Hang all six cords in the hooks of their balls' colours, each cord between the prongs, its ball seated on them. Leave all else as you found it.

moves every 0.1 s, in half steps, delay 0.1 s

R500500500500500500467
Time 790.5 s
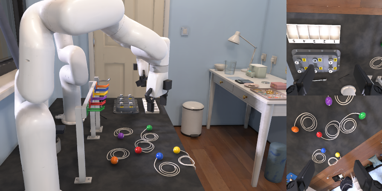C517 R519587493499600503557498582089e447497418 L503591609503600498511498401089e412494566

R496504495
R491508486501500504500
R480518469506500511500
R468528450513498518500
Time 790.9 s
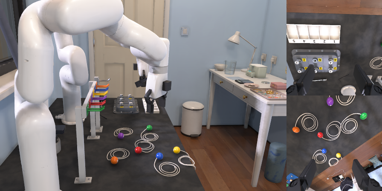C517 R518588491498600504557498582080e446497417 L503591609503600498511498401089e412494566

R459538436518498525500
R456540435519498529500
R456542433521498533500
R457542431521496533500
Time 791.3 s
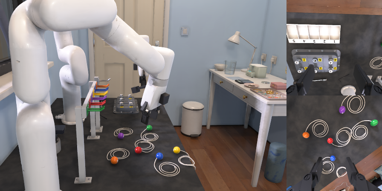C517 R510595479481597515556499582056e442495413 L503592609503600498511497401089e412494566

R455544432521496533500
R453544437520496531500
R453544439518498532500
R452546441518498532500
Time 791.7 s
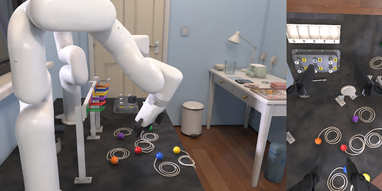C517 R501603466460588527555499584056e442495410 L503592609503600498511497401089e412494566

R454548447518498532500
R453550456518496530500
R457546471513496523500
R462540484508498514500
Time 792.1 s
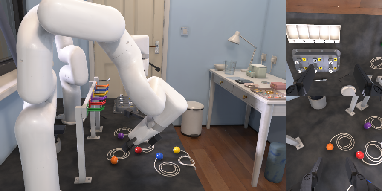C517 R491613456443574536553500585056e449496410 L503591609503600498511498401089e412494566

R473528497505500507500
R487518500
R494508502
hold
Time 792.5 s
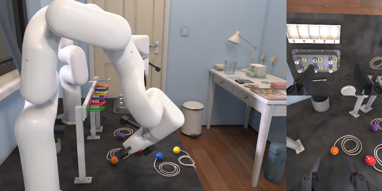C517 R487618455439570538553500585056e454498411 L503591609503600498511498401089e412494566

hold
hold
R491508505
R481518512
R467532521
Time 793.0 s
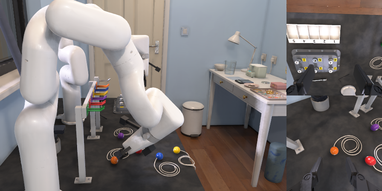C517 R486619455440570538553500585056e453498411 L503592609503600498511498401089e412494566

R462540525
R462540525
R469534520500500500466
R483522513
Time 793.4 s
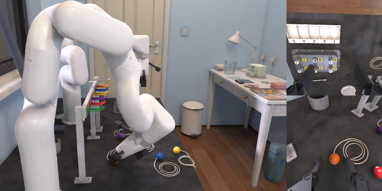C517 R479626460439570538553500585056e456499413 L503592609503600498511498401089e412494566

R487512505
R497502503499500498500
R498500501
hold
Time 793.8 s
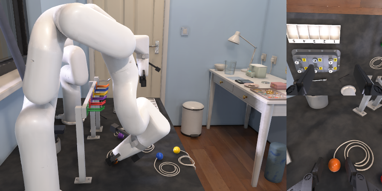C517 R477629462439570538553500585049e457499414 L503592609503600498511498401089e412494566

hold
hold
hold
hold
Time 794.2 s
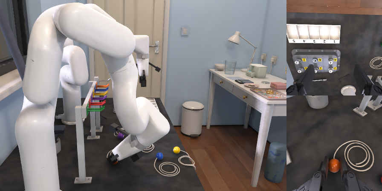C517 R477629462439570538553500585028e457499414 L503592609503600498511498401089e412494566

R504492499
R506478498500500500490
R516450498
R522424502500496500500
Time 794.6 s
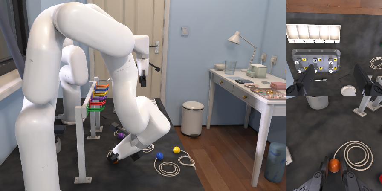C517 R477626461440570538553500585028e453498413 L503592609503600498511498401089e412494566

R533404520499490498500
R533398537497482499500
R534400556497476499500
R531404565497474499500
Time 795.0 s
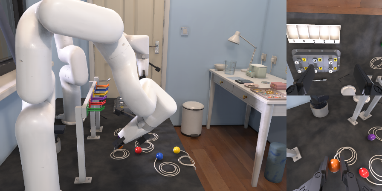C517 R483610465439571534548499588028e447496411 L503592609503600498511497401089e412494566

R528410573497476499500
R523410579499476496500
R516414582499476496500
R512414583499476496500
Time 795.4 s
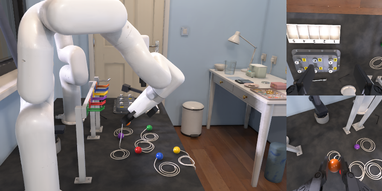C517 R489589480436574521531500595028e450497415 L503591609503600498511498401089e412494566

R504416584499476498500
R496416585499476498500
R488420586500476496500
R479424585500476496500
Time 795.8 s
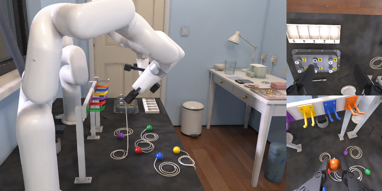C517 R489572497435575510515500599028e456500421 L503591609503600498511498401089e412494566

R464432580500478496500
R453446569499480496500
R448468549499486498500
R453490528500492500500
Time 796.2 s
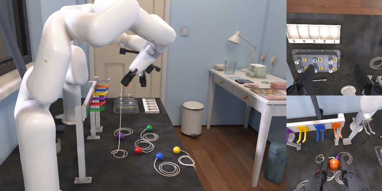C517 R483561511437577501502500600028e459503427 L503591609503600498511498401089e412494566

R467504510
R481504505
hold
hold
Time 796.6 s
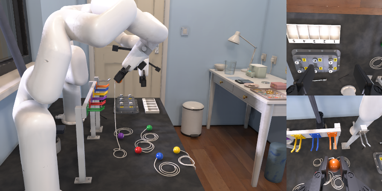C517 R476560515437577499498500600028e457503428 L503591609503600498511498401089e412494566

hold
R499500498
hold
hold
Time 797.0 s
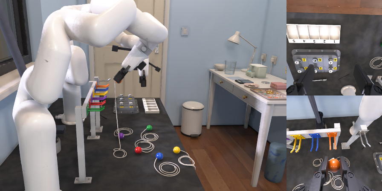C517 R476560514437577499498500600028e457503428 L503592609503600498511498401089e412494566

R489500500
R476500498
R458500497
R451502495
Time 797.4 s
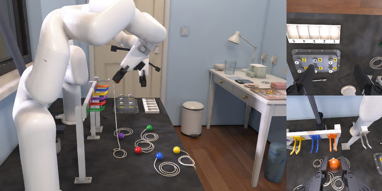C517 R472560514437577499498500600028e455501427 L503592609503600498511498401089e412494566

R451504495
R456508495
R464512496
R475514497
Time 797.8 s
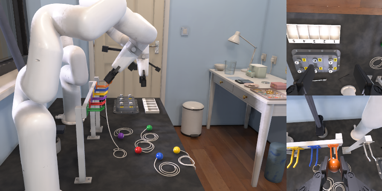C517 R463561513437577499498500600028e449499424 L503592609503600498511497401089e412494566

R489512498
R496508500
hold
hold
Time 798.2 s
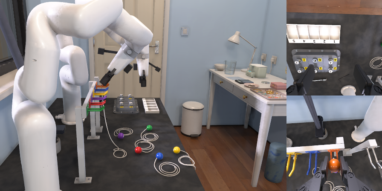C517 R461563513437577499498500600028e448498423 L503592609503600498511497401089e412494566

hold
R500500500500500500510
hold
hold
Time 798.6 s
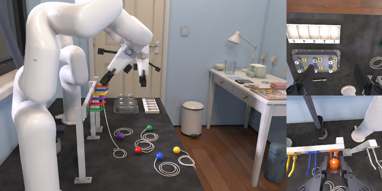C517 R461563513437577499498500600029e448498423 L503592609503600498511498401089e412494566

hold
hold
hold
hold
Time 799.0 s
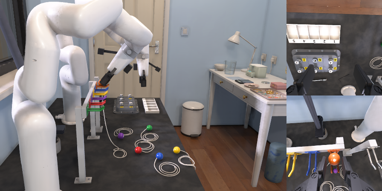C517 R461563513437577499498500600038e448498423 L503591609503600498511498401089e412494566

hold
hold
hold
hold
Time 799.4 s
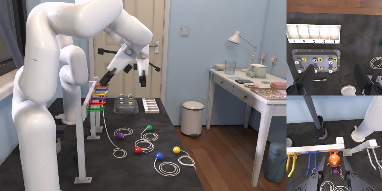C517 R461563513437577499498500600038e448498423 L503592609503600498511498401089e412494566

hold
hold
hold
hold
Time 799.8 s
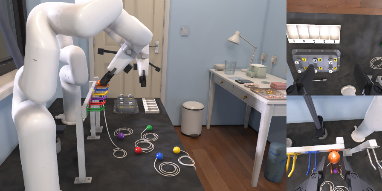C517 R461563513437577499498500600038e448498423 L503592609503600498511498401089e412494566

hold
hold
hold
hold
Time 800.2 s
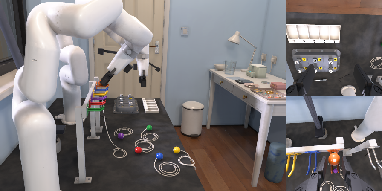C517 R461563513437577499498500600038e448498423 L503592609503600498511498401089e412494566

hold
hold
hold
hold
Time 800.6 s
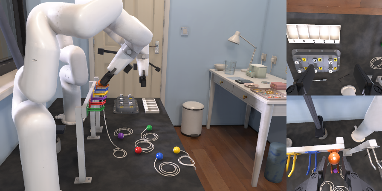C517 R461563513437577499498500600038e448498423 L503592609503600498511498401089e412494566

R502492499
R504480500
R511450500
R520428501500502500518
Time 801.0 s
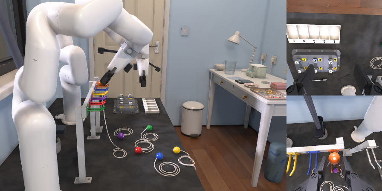C517 R461561513437577499498500600038e448498423 L503592609503600498511498401089e412494566

R547424499500508500500
R570448497498516501500
R579506489499526503500
R566560488501528502500
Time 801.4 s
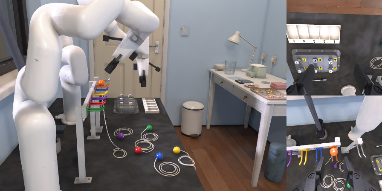C517 R469549513437578502504500600049e451499424 L503591609503600498511498401089e412494566

R552602485499530503500
R542610486501530502500
R534612487501530502500
R529614487502528499500
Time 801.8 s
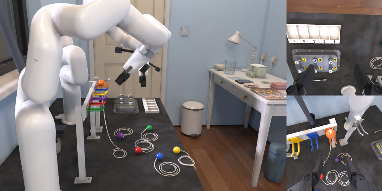C517 R481567510438577516526501597056e452499421 L503591609503600498511498401089e412494566

R525616488502528499500
R524616489502530499500
R521618492500530500500
R515618494500528500500
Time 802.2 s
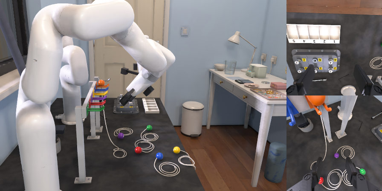C517 R486587508441576527541500591056e454499421 L503592609503600498511497401089e412494566

R507612497500526500500e517512517
R503602501501524497500
R492582507501516497500
R488564509501510497500
